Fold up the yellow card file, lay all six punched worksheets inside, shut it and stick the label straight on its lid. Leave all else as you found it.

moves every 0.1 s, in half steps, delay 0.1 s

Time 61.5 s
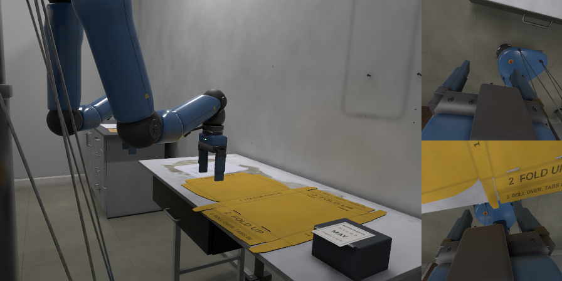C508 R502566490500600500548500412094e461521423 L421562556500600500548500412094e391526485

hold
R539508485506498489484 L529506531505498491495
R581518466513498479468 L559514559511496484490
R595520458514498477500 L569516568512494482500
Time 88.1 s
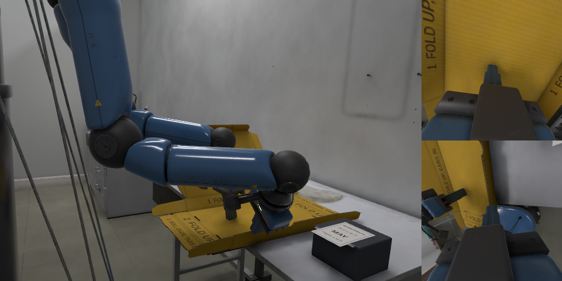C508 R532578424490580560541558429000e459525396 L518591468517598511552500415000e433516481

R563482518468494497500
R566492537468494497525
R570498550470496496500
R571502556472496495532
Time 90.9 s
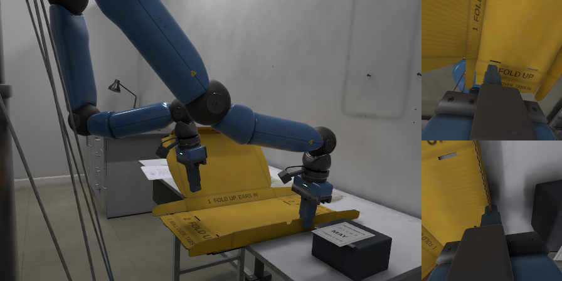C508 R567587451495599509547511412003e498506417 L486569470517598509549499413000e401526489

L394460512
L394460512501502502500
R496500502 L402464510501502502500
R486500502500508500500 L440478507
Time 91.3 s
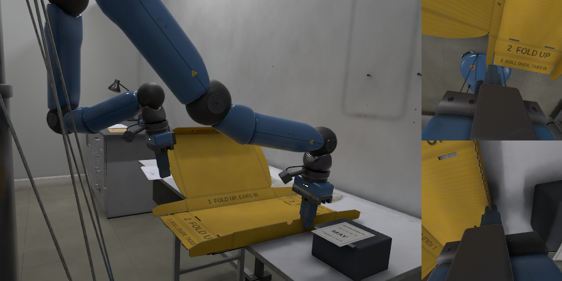C508 R566587451495599509547510412002e498506417 L464561472518598509548500412000e382526496

R472500501500516500500
R455502502500526500500 L496500500
R443502503500534500500
R434500505500536500500
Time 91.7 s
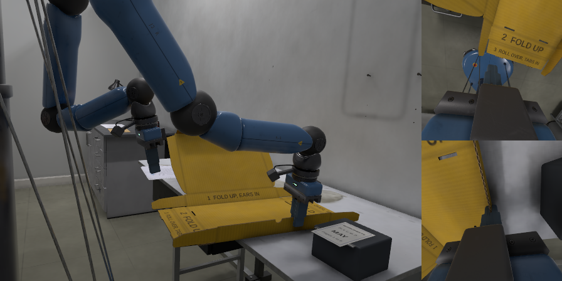C508 R557587451497599510529510405003e487514415 L461560473517598509548500412000e380525497

R431500506500536500500
R432502508500536500500
R432502508500534500500
R433500507498534501500
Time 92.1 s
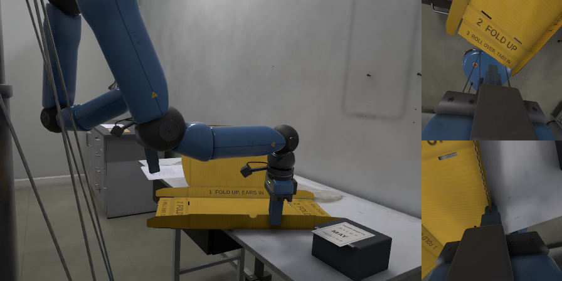C508 R542587453500599511501511401003e471521410 L461560473517598509548500412000e380525496

R432500510498536501500
R433502512500536500500
R433502512500536500500 L499500507
R435500511500536500500 L487506541499502503500
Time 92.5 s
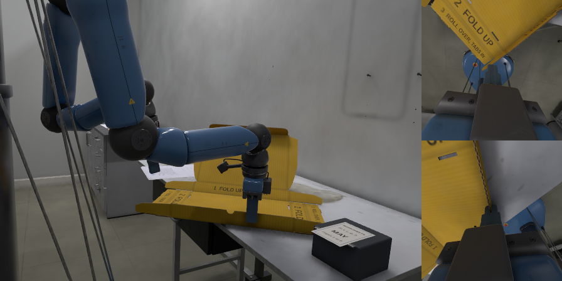C508 R527587456503599510473510404003e459525406 L461560473517598509548500412000e380525496

R436500513500536500500 L476514574496500506500
R437500515500534500500 L470516590495500509500
R437500515498534501500 L469514594495500509500
R441500515498536501500 L471514593495500509500
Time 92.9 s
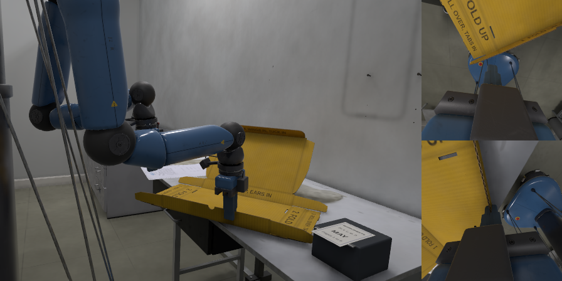C508 R513587459506599509448510415002e449526401 L455563492511599505547499412000e371524492

R444502516500536500500 L472514591498500510500
R446502517500536500500 L472516591498498510500
R446500517501536502500 L471516593497498508500
R450500520501536502500 L473518593497500508500
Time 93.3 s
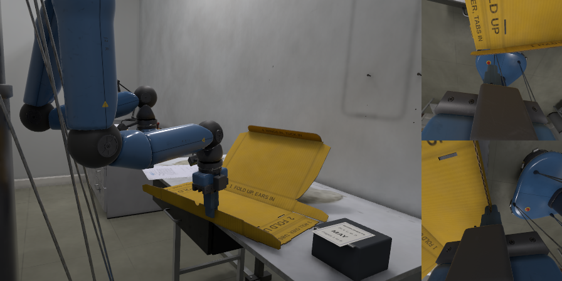C508 R501587462508599507426511434003e445526397 L449567512505600502548499412000e372524484

R452500519501534502500 L479522586498500510500
R463500516501528502500 L500542565499500507500
R476500510501520502500 L519558544
R487500506501510502500 L518542521
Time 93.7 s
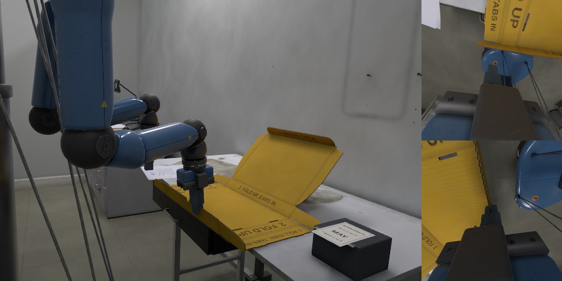C508 R493587466510599505413511451002e444526396 L448576526500600499548499412000e381525484

hold
L500500500
hold
R500500500
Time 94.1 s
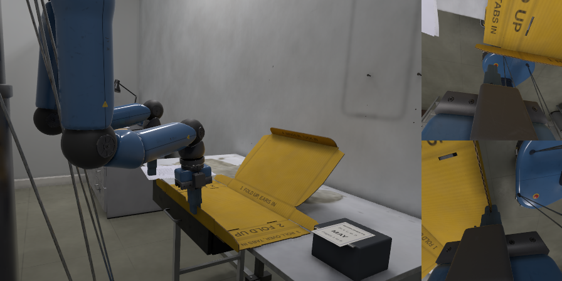C508 R492587466509599505413510452002e444526396 L449577527500600500548500412000e382525484

hold
R498500501
hold
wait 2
L503544501
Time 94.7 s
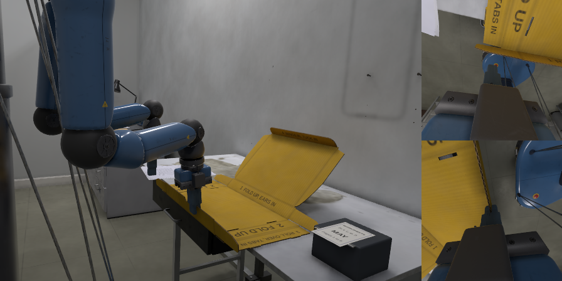C508 R492587466509599505413510452002e444526395 L449577527500600500548500412000e382525484

L514582507
L545562522
L574524533
L591506519
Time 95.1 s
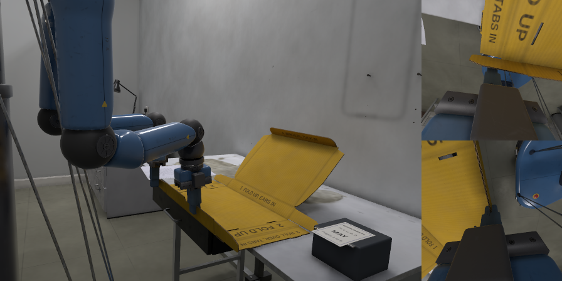C508 R492587466510599505413511453003e444526396 L456589530500600500548500412000e390526490

L595502493
L588502461
L575504437
L547504418
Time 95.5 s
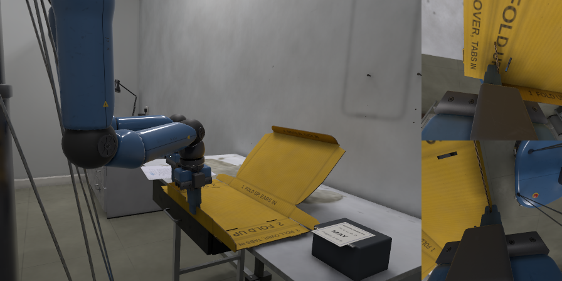C508 R492587466508600504412509454003e444526396 L475589526500600500548500412000e403526495

L518504411
L495504419
L481504436
L482502464
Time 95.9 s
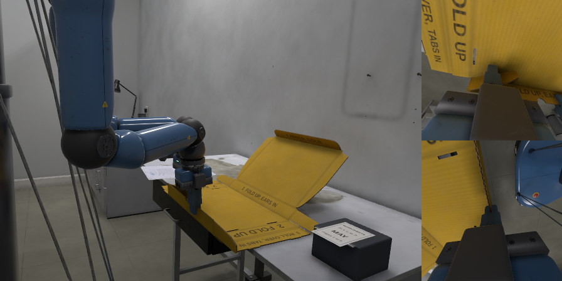C508 R492587466509599505412510453003e444526395 L478589509500600500548500412000e399526492

L493496494
R501498502 L509470531
L523442562500498500500
L531440580502490495500
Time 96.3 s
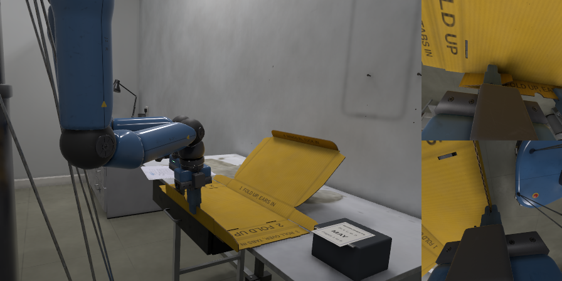C508 R492587466509599506413510452002e444526395 L478585511501600500548500412000e401526493

L535450590505480487500
L537460593507474482500
L538466592509470481500
L548476590508470479500
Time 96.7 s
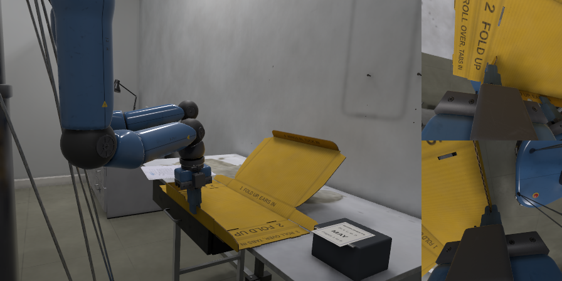C508 R492587466509599506413510452002e444526395 L486574531511599505561497421000e407525498

L561486585506472478500
L576498578504472479500
L584508572502472479500
L588510571502472479500
